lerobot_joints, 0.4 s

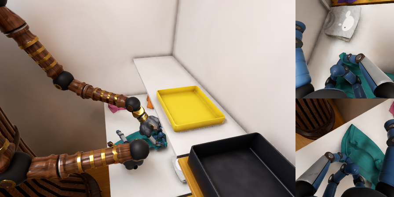R joints 24 -3 -17 95 30 -100 -12, 494 -138 839, -8 52 -85, 99 15 0, 2, tips 0 -7 177, 140 0 161, 1 14 180, 26 0 113. L joints 15 18 -57 77 19 -47 93, 705 -130 861, 47 -45 -76, -60 -79 9, 1, tips 0 7 177, 139 0 161, 0 -13 180, 26 0 113. Torso joints 578. Camera 395 -660 1615, 30 75 -59, 94 -35 3
{"right_j1.pos": 23.9, "right_j2.pos": -2.8, "right_j3.pos": -17.5, "right_j4.pos": 95.0, "right_j5.pos": 29.9, "right_j6.pos": -99.6, "right_j7.pos": -11.7, "right_grip.pos": 1, "right_thumb_x.pos": 0.0, "right_thumb_y.pos": -6.8, "right_thumb_z.pos": 176.5, "right_index_x.pos": 140.1, "right_index_y.pos": 0.0, "right_index_z.pos": 160.5, "right_middle_x.pos": 1.0, "right_middle_y.pos": 14.5, "right_middle_z.pos": 180.2, "right_ring_x.pos": 25.6, "right_ring_y.pos": 0.0, "right_ring_z.pos": 113.4, "left_j1.pos": 15.3, "left_j2.pos": 18.4, "left_j3.pos": -57.1, "left_j4.pos": 76.8, "left_j5.pos": 18.7, "left_j6.pos": -46.7, "left_j7.pos": 92.8, "left_grip.pos": 1, "left_thumb_x.pos": 0.0, "left_thumb_y.pos": 7.2, "left_thumb_z.pos": 177.0, "left_index_x.pos": 139.4, "left_index_y.pos": 0.0, "left_index_z.pos": 160.8, "left_middle_x.pos": 0.3, "left_middle_y.pos": -13.5, "left_middle_z.pos": 179.9, "left_ring_x.pos": 25.8, "left_ring_y.pos": 0.0, "left_ring_z.pos": 113.4, "t1.pos": 577.7}

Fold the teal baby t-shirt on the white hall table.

{"right_j1.pos": 20.1, "right_j2.pos": -4.4, "right_j3.pos": -20.9, "right_j4.pos": 100.4, "right_j5.pos": 19.6, "right_j6.pos": -98.5, "right_j7.pos": -5.1, "right_grip.pos": 0, "right_thumb_x.pos": 0.0, "right_thumb_y.pos": -3.6, "right_thumb_z.pos": 175.2, "right_index_x.pos": 140.3, "right_index_y.pos": 0.0, "right_index_z.pos": 160.3, "right_middle_x.pos": 0.2, "right_middle_y.pos": 6.2, "right_middle_z.pos": 176.1, "right_ring_x.pos": 25.7, "right_ring_y.pos": 0.0, "right_ring_z.pos": 113.9, "left_j1.pos": 22.1, "left_j2.pos": 16.7, "left_j3.pos": -58.2, "left_j4.pos": 80.6, "left_j5.pos": 25.4, "left_j6.pos": -50.4, "left_j7.pos": 86.1, "left_grip.pos": 0, "left_thumb_x.pos": 0.0, "left_thumb_y.pos": 3.3, "left_thumb_z.pos": 174.7, "left_index_x.pos": 139.9, "left_index_y.pos": 0.0, "left_index_z.pos": 160.0, "left_middle_x.pos": 0.1, "left_middle_y.pos": -5.1, "left_middle_z.pos": 176.3, "left_ring_x.pos": 25.3, "left_ring_y.pos": 0.0, "left_ring_z.pos": 113.4, "t1.pos": 576.7}
